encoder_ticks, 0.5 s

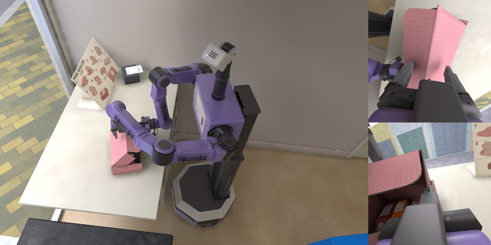R joints 118 -21 17 122 -7 112 -36, 509 -117 114, 99 -5 -9, -5 -100 -5, 2. L joints 103 11 79 73 75 105 -62, 530 -6 199, -6 0 -100, 100 1 -6, 80. Torso joints 831. Base. Camera 409 857 1394, -14 -60 -79, -98 17 5
3394,1806,2239,3435,1964,3328,1641,2,3220,2169,2944,2878,2899,3248,1340,80,831,0,0,2048

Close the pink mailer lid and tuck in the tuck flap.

3402,1826,2250,3435,1975,3294,1632,0,3193,2154,2934,2839,2904,3237,1319,62,831,0,0,2048
